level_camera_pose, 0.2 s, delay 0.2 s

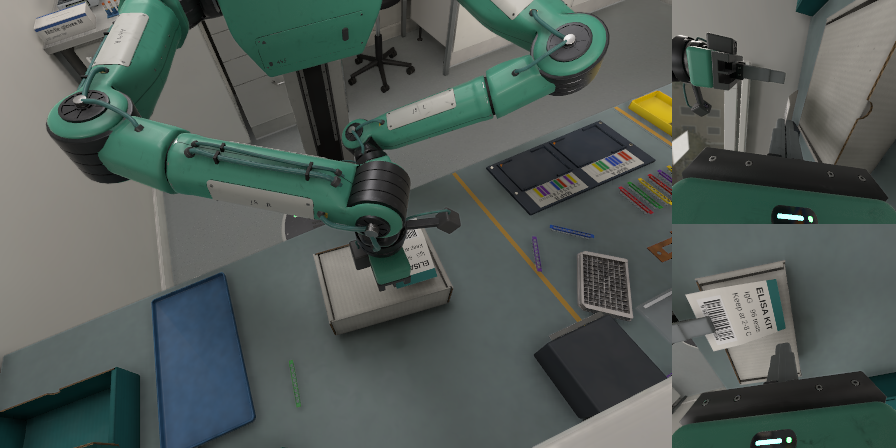R 5 539 260, 1 100 -1, 24 -1 -97, 0. L 36 544 364, 25 17 -95, -4 99 16, 0. Base. Camera 689, -12 81 57, 99 14 0
R501635315501600499524499403000 L509636341525517405496599516000 B500500500

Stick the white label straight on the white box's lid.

L496638340523517404496599517000
